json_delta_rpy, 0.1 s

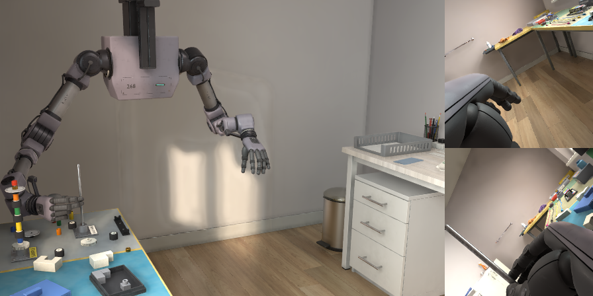R 511 -358 871, 21 98 3, 97 -22 11, 2, tips 15 37 124, 21 55 125, 5 53 125, -12 43 56, -28 40 51. L 402 307 862, 21 -17 -96, -97 4 -22, 96, tips 15 12 123, 26 -105 124, 5 -106 125, -16 -106 122, -40 -102 103. Base. Camera 2037 -574 1379, -88 41 -22, 42 91 0

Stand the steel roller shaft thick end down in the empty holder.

{"right": {"position": {"x": 0.1, "y": 0.4, "z": -1.9}, "grip": 0.00}}
